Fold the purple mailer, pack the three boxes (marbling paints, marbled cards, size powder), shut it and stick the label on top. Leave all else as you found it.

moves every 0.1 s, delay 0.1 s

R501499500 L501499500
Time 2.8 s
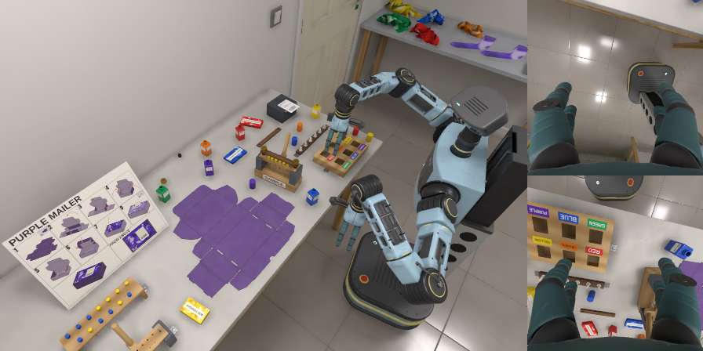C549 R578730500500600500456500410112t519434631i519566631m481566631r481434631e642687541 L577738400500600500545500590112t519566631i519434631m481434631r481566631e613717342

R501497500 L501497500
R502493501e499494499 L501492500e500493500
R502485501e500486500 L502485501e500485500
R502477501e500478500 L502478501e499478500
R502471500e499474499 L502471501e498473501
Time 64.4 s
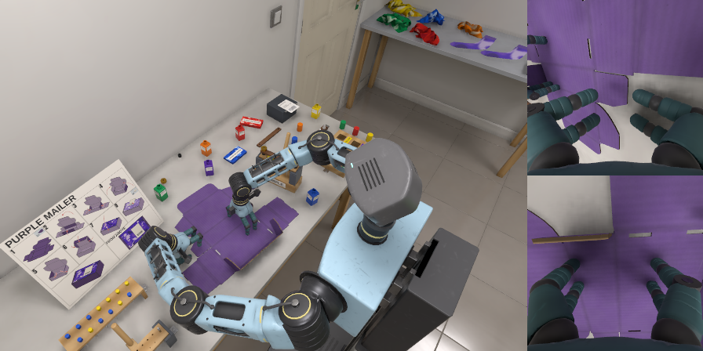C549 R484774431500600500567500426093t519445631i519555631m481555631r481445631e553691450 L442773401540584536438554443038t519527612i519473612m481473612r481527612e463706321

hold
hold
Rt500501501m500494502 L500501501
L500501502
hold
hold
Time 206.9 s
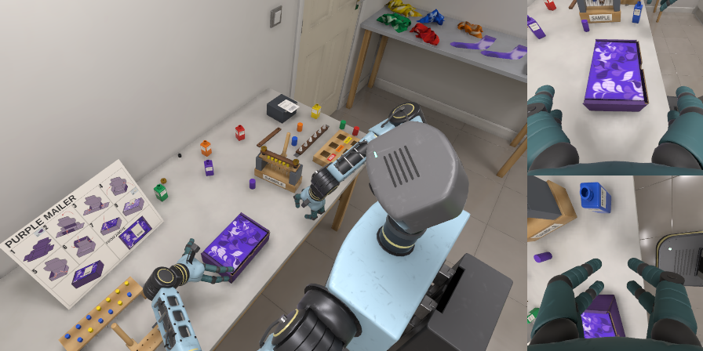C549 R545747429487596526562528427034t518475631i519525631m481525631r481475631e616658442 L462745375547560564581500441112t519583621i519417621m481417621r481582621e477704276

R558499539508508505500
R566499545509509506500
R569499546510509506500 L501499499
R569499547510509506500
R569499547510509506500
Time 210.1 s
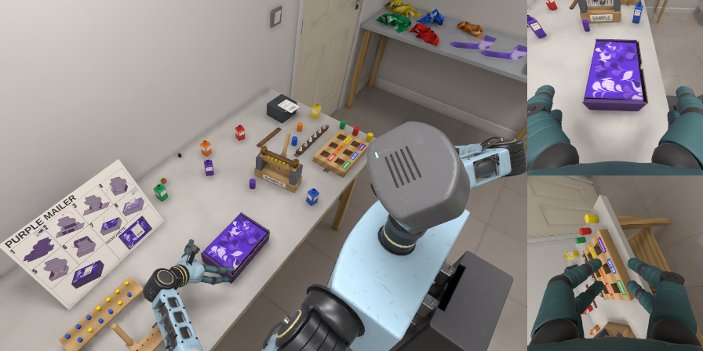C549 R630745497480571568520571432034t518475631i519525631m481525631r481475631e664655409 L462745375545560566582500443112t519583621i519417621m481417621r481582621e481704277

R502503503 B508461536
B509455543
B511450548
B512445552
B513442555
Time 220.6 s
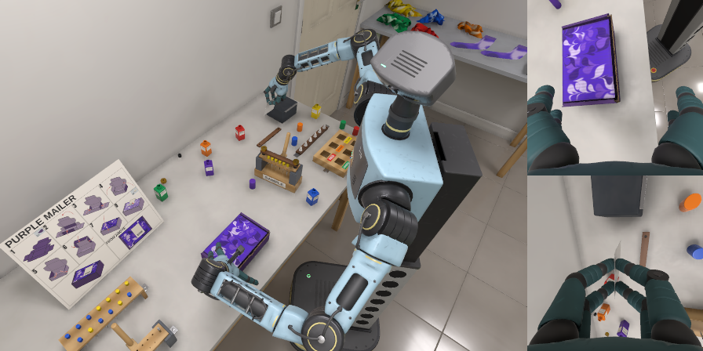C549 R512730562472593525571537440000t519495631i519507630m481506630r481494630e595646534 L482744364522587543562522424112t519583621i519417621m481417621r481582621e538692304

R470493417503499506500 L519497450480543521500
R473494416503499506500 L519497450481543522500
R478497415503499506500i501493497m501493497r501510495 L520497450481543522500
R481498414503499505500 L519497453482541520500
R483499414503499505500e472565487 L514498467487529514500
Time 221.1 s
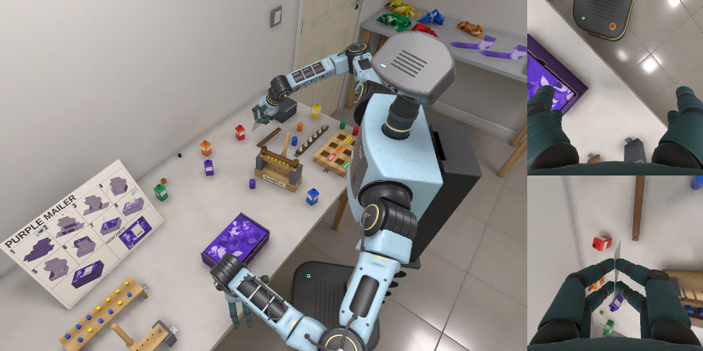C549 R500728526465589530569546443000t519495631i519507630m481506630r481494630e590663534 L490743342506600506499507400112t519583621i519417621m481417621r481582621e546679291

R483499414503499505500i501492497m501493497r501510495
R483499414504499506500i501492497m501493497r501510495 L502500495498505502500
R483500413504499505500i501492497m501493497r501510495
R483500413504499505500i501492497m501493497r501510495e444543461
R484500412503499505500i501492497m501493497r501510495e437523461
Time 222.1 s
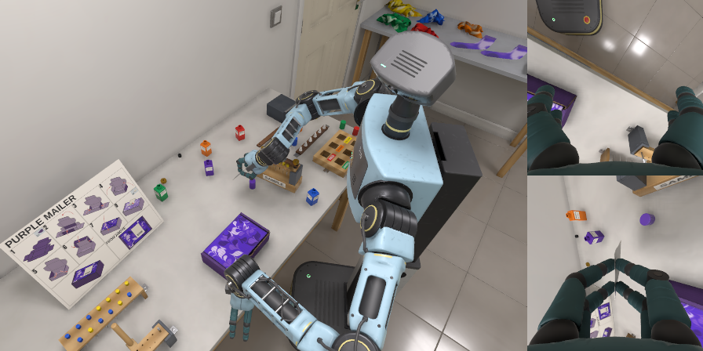C549 R487729456452579538562561451000t518495630i519507630m481506629r481494629e549691506 L491743337500600500485500401112t519583621i519417621m481417621r481582621e549675288

R505511414503498504500i501492497m501492497r501509496e450478428
R506512415503499504500i501492496m501492496r501510495e458475420
R506512415503499504500i501492497m501493497r501510495e469473412
R506511414503499504500i501492497m501493497r501510495e481471407
R506510419502498504500i501492497m501493497r501510495e494473408
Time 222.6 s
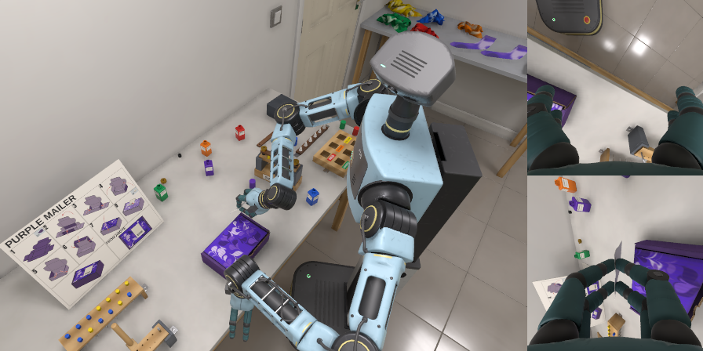C549 R488735415446572543558569457000t518495630i519507630m481506629r481494630e526679466 L491743337500600500485500401112t519583621i519417621m481417621r481582621e548674288

R505506443i501492497m501493497r501510495e501481435
R504503470i501492496m501493497r501510495
Ri501492496m501493497r501510495
hold
hold
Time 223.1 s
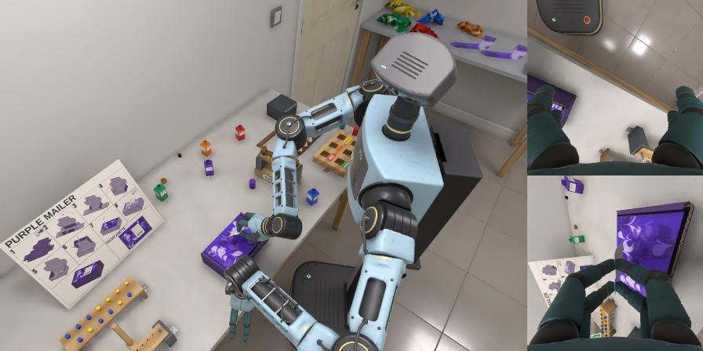C549 R489737400443571543557571458000t518495630i519507630m481506629r481494630e526674450 L491743337500600500485500401112t519583621i519417621m481417621r481582621e548675288

R501499500500500500500
hold
hold
hold
hold
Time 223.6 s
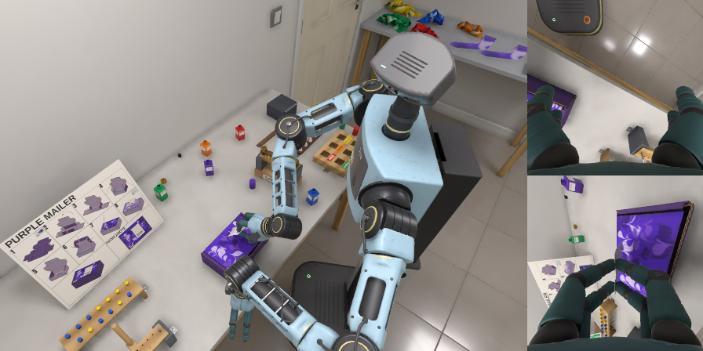C549 R489737400443571543557571458000t518495630i519507630m481506629r481494630e526674449 L491743337500600500485501401112t519583621i519417621m481417621r481582621e548675288

R501500502
R502500503
R502500503 L501500501
hold
R501500502
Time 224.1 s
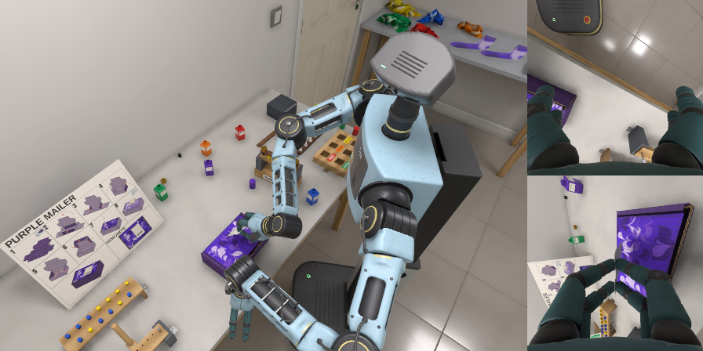C549 R489737401443571543557571458000t518495630i519507630m481506629r481494630e526674450 L491743337500600500485500401112t519583621i519417621m481417621r481582621e548675288

hold
L501499501
hold
R499503502
R495512506
R492520508
R492523508499499500500
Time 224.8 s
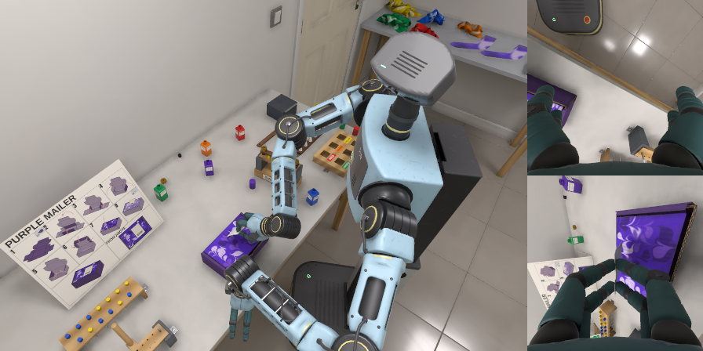C549 R487740402444571543557571458000t518495630i519507630m481506629r481494630e526676450 L491743337500600500485500401112t519583621i519417621m481417621r481582621e548675288

R495522506499499499500
R500519502496499496500
R503517499494500493500
R505516498491500489500
R506516498489500485500 L501499501
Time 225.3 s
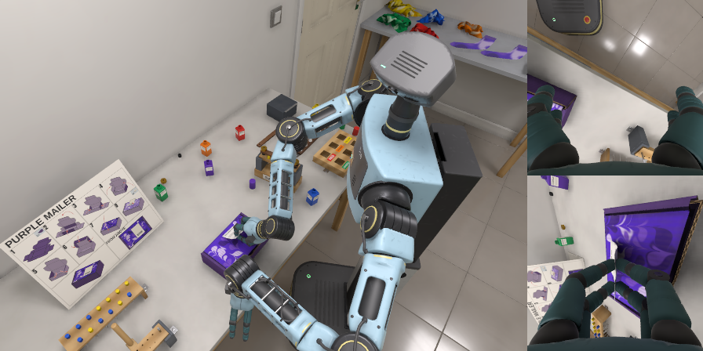C549 R486749402449577538562564454000t518495630i519507630m481506629r481494630e527679452 L491743337500600500485500401112t519583621i519417621m481417621r481582621e548675288

R505515499486500482500
R503513499485500480500
R502512500483500478500
R501510501483500477500t500507497i501492497m501493497r501511494
R500508502482500477500
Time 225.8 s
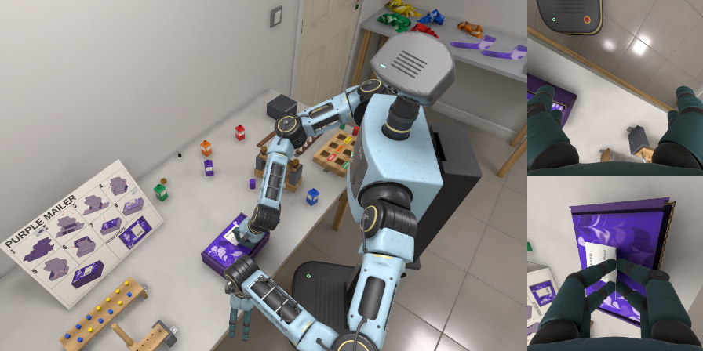C549 R488756401475595519576532443000t518495630i519507630m481506629r481494630e527682460 L491743337500600500485500401112t519583621i519417621m481417621r481582621e548675288

R498507502482500477500
R497508504483500478500
R496509505484500479500
R497510504487499483500i501490496m501491496
R498509503490499487500t500503499i500493497m500494497r500505498
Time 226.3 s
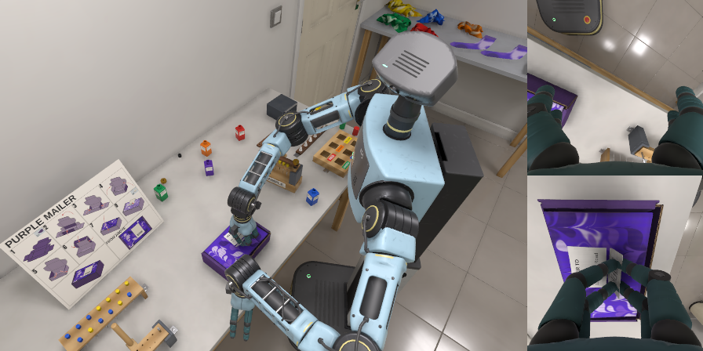C549 R488757402506600495580492440000t518497629i519510631m481508630r481496628e528684464 L491743337500600500485500401112t519583621i519417621m481417621r481582621e548675288

R500508502493499491500t500499500i500497499m500498499r500500501
R503507500496500494500t500496501i500500499m500501499r500496501
R504506499498500496500t500494501i500502499m500502500r500494502
R505505499498500497500t500497501i500499499m500500499r500497501
R506502498498500497500t500497501i500501500m500501500r500497501
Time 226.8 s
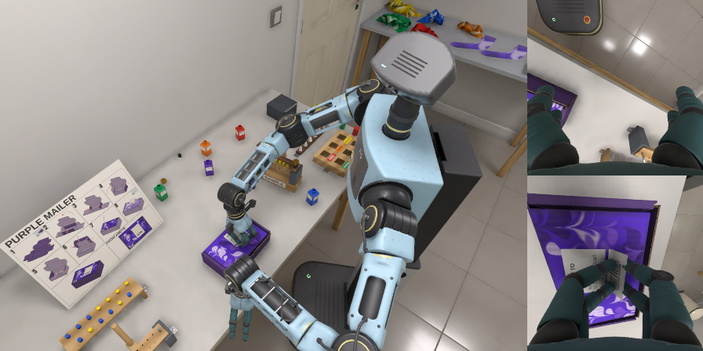C549 R488758401515598488579480442004t518493630i519513631m481511630r481491629e529685464 L491743337500600500485500401112t519583621i519417621m481417621r481582621e548675288

R506501498498500497500t500489501i500507500m500508500r500490501
R506501498499500497500t500486501i500510500m500510500r500487502
R505500498498500497500t501482501i500513500m500511500r500483502
R505499499498500497500t501481503i500515501m500505501r500482503
R505500500498500497500t501479503i500518501m500504501r500479503
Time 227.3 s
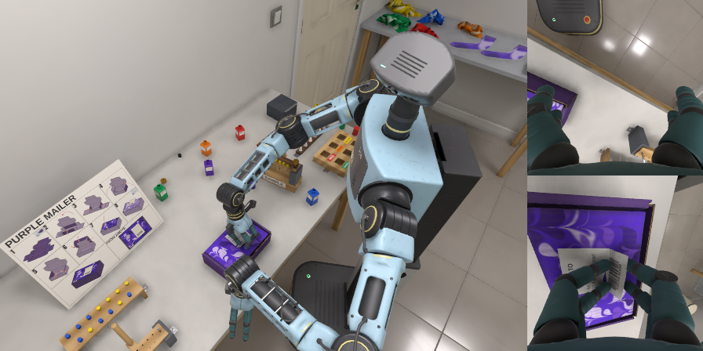C549 R489758400520597485578475442018t519484628i519518630m481522631r481483629e529686463 L491743337500600500485500401112t519583621i519417621m481417621r481582621e548675288

R505500500498500497500t500480503i500513501r500480503
R504502501499500497500t500485501i500501500m500502500r500484501
Rt500494501i500498500m500500499r500495501
R501505502500499498500t500504500i500492499m500494498r500506500
R501505503t500509499i500489497m500489497r500513498
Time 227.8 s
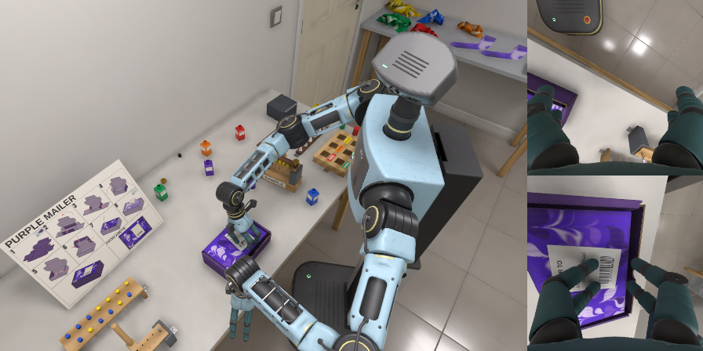C549 R490757399522596483577472443038t519472630i519527631m481522630r481472630e529686463 L491743337500600500485501401112t519583621i519417621m481417621r481582621e548675288

Rt500509499i500487497m500488497r500514498
Rt500507499i500490497r500512497
Rt500496502i500505502m500509502r500495502
Rt500493503m500512503
Rt500490503i500509503m500512503r500490503
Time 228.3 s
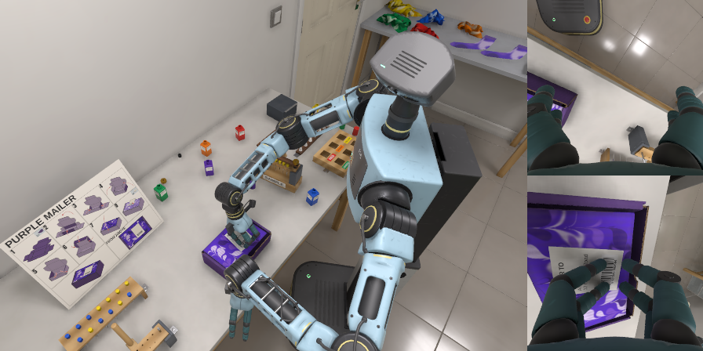C549 R490757400523596483577471443024t519480630i519521630m481519630r481481630e529686463 L491743337500600500485500401112t519583621i519417621m481417621r481582621e548675288

R501498501502501502500t500481502i500513501m500515501r500484501
R501494502504501505500t500479501r500482501
R499492503505501507500t500479501m500508500r500482501
R498492504506500509500t500485500r500493500
R495494507507500510500t500498500r500501500
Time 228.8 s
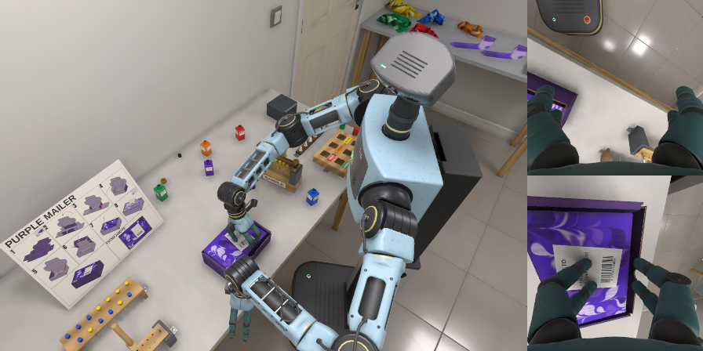C549 R490755400518597486578478442058t519459632i519533631m481533631r481463631e528685464 L491743337500600500485501401112t519583621i519417621m481417621r481582621e548675288

R493496509508500511500t500507500r500504500
R490500510508501510500t500509500
R490505510507501509500t500507500
R492510509506501507500
R495513506504500505500
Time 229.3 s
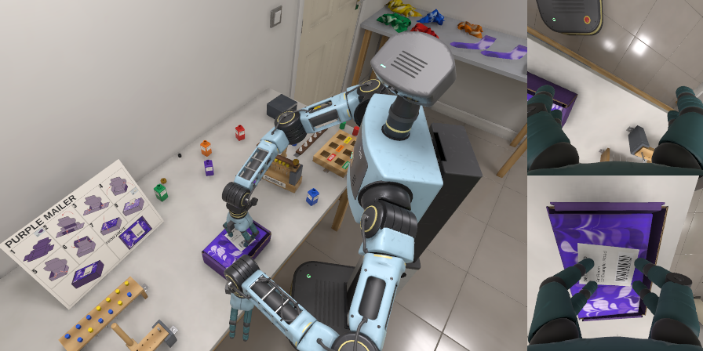C549 R485756404503600498579497439052t519465631i519533631m481533631r481466631e527683466 L491743337500600500485500401112t519583621i519417621m481417621r481582621e548675288

R498511504502500503500
R500506502
R503504500
R504503499
R506503498
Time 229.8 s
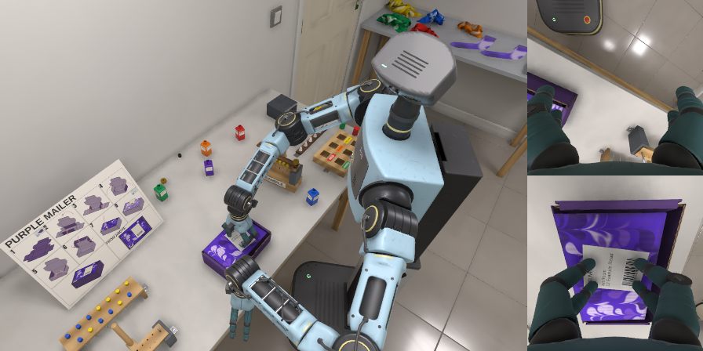C549 R484758404499600501579501439052t519465631i519533631m481533631r481465631e528683465 L491743337500600500485500401112t519583621i519417621m481417621r481582621e548675288

R507503497r500501500
R507503497r500502500
Ri500497500m500497500r500503500
R504500499t500507499i500492499m500492499r500509499
R503495500t500510499i500487498m500487498r500514498
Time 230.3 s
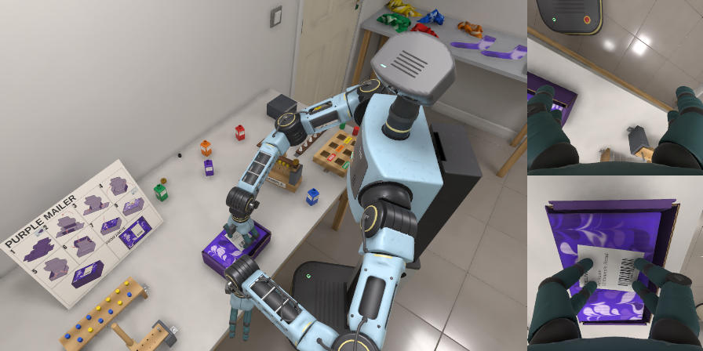C549 R486758403499600501579501439050t519465631i519531631m481531631r481467631e528684465 L491743337500600500485500401112t519583621i519417621m481417621r481582621e548675288

R502485501t500510499r500513498
R501474501t500498501i500506501m500506501r500496501
R502475501i500511501m500511501r500491501
Rt500494500r500490501
hold
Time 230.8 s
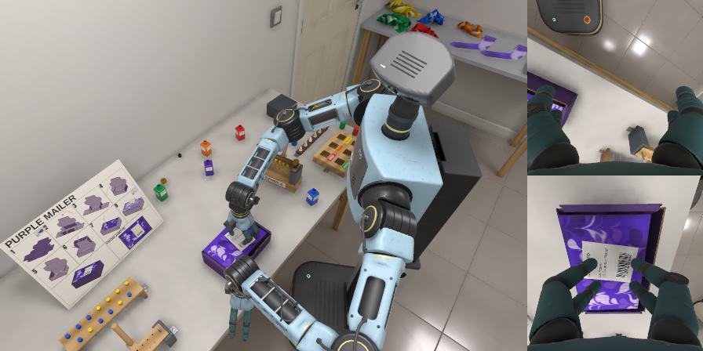C549 R486751403500600500579500439048t519467631i519532631m481532631r481469631e526681467 L491743337500600500485500401112t519583621i519417621m481417621r481582621e548675288

R501498501
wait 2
Rt500498501i500502501m500502501r500498501
Rt500485501i500515501m500515501r500485501
Rt500465497i500537497m500532498r500468498
Rt500451487i500551486m500551486r500451488
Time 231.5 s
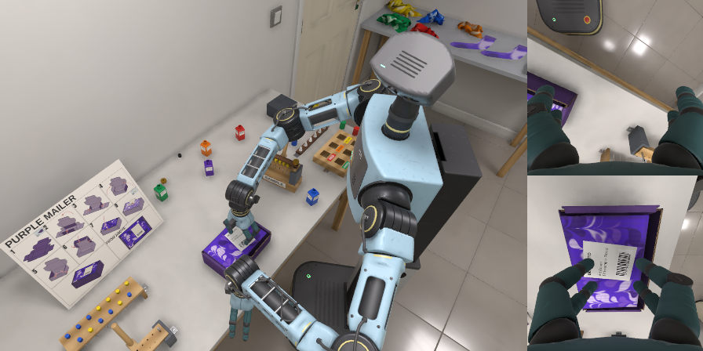C549 R486750403500600500579500439068t519457632i519541632m481541632r481459632e526681467 L491743337500600500485500401112t519583621i519417621m481417621r481582621e548675288

Rt500461486i500546482m500547482r500454482
Rt500475486i500529483m500532483r500468482
Rt500488491r500483488
Rt500493494i500505495
hold
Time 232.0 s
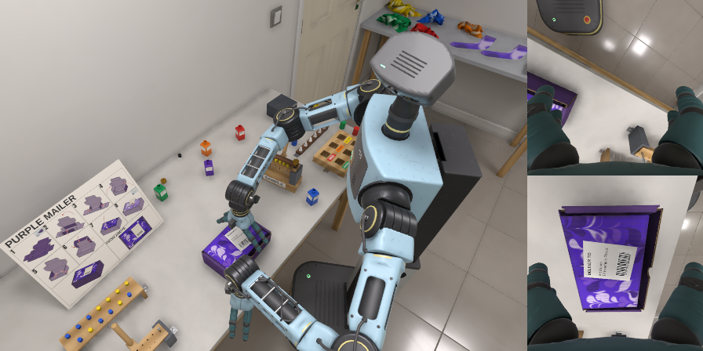C549 R486750403500600500579500439112t519408615i519593614m481593614r481407614e526681467 L491743337500600500485500401112t519583621i519417621m481417621r481582621e548675288

R503503504
R507512511
R510521517
R511527519
R510528516
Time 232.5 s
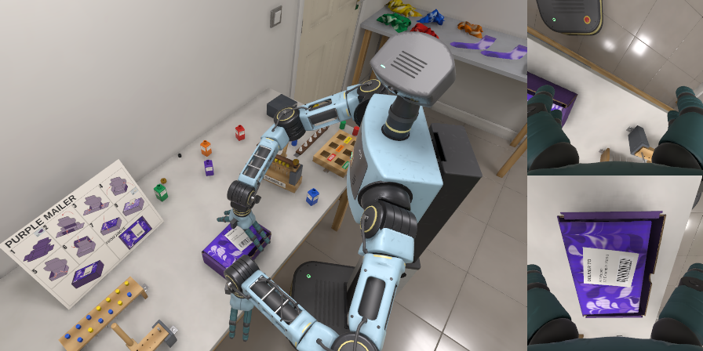C549 R488755407500600500579500439112t519406613i519594613m481594613r481405612e528683471 L491743337500600500485501401112t519583621i519417621m481417621r481582621e548675288

R506527510
R504523505
R502515502
hold
R501501501
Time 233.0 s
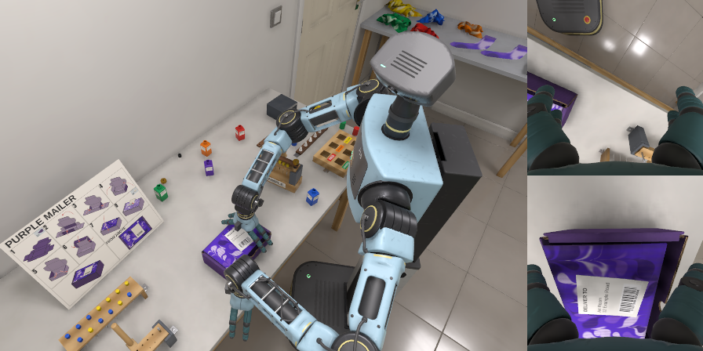C549 R490765410500600500579500439112t519406613i519594613m481594613r481405612e530687471 L491743337500600500485501401112t519583621i519417621m481417621r481582621e548675288

Rt500511508i500489507m500490507r500511508
Rt500513509i500487508m500487508r500514509
Rt500513508m500488508
Rt500497498i500500499m500495504r500501500
Rt500499500i500500501m500500501r500499500
